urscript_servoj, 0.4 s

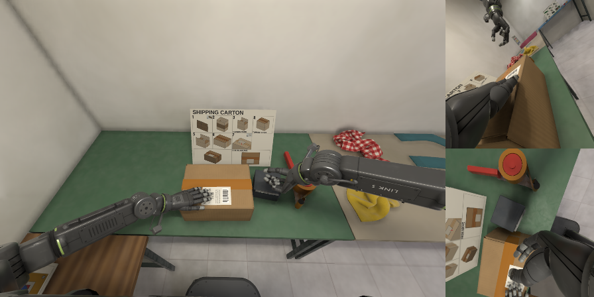R joints 75 66 -101 122 -108 40 -2, 453 -147 1036, 46 82 -35, -17 -30 -94, 20, tips 13 23 104, 20 56 105, 5 55 105, -8 34 56, -18 33 50. L joints 18 53 -59 105 76 -24 -41, 389 126 881, 12 -22 -97, -41 88 -25, 25, tips 47 -87 62, 23 -120 81, 4 -130 85, -15 -121 82, -34 -103 72. Torso joints 870. Base. Camera 127 0 1539, 66 1 -75, 2 -100 0
servoj([1.3071, 1.1457, -1.7675, 2.1228, -1.8867, 0.6934, -0.0325]) # right
rq_move(193) # right
set_thumb([0.013, 0.023, 0.104]) # right
set_index([0.020, 0.056, 0.105]) # right
set_middle([0.005, 0.055, 0.105]) # right
set_ring([-0.008, 0.034, 0.056]) # right
set_little([-0.018, 0.033, 0.050]) # right
servoj([0.3140, 0.9337, -1.0291, 1.8374, 1.3351, -0.4139, -0.7125]) # left
rq_move(175) # left
set_thumb([0.047, -0.087, 0.062]) # left
set_index([0.023, -0.120, 0.081]) # left
set_middle([0.004, -0.130, 0.085]) # left
set_ring([-0.015, -0.121, 0.082]) # left
set_little([-0.034, -0.103, 0.072]) # left
set_torso([0.870])
set_base([0.000, 0.000, 0.0000])

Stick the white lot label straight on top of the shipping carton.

servoj([1.3095, 1.1434, -1.7658, 2.1242, -1.8870, 0.6977, -0.0282]) # right
rq_move(192) # right
set_middle([0.005, 0.056, 0.105]) # right
servoj([0.3349, 0.9554, -1.0091, 1.9016, 1.2173, -0.5134, -0.5524]) # left
rq_move(224) # left
set_index([0.021, -0.112, 0.090]) # left
set_middle([0.003, -0.108, 0.102]) # left
set_ring([-0.013, -0.116, 0.088]) # left
set_little([-0.034, -0.103, 0.071]) # left
set_base([0.000, 0.000, -0.0005])
